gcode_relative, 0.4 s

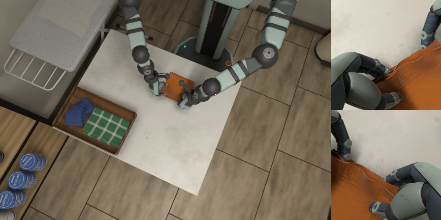R 529 -86 28, -50 44 -74, 82 -4 -58, 19, tips 12 24 105, 20 56 106, 5 55 105, -8 34 54. L 534 1 29, -54 -40 -74, -82 4 58, 19, tips 12 -24 104, 20 -55 105, 6 -56 105, -9 -34 55. Base. Camera 885 79 1065, -24 -11 -96, -41 91 -1

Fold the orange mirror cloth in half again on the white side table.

T1 G91 G1 X-1.3 Y0.4 Z0.8 A0.0 B0.0 C0.0 S20.4
T1 M100 (index) 0.0 -1.3 -1.1
T2 G91 G1 X-1.7 Y0.5 Z0.8 A0.0 B0.0 C0.0 S20.3
T2 M100 (index) 0.3 1.0 0.0
T2 M100 (middle) -0.9 1.1 -0.1
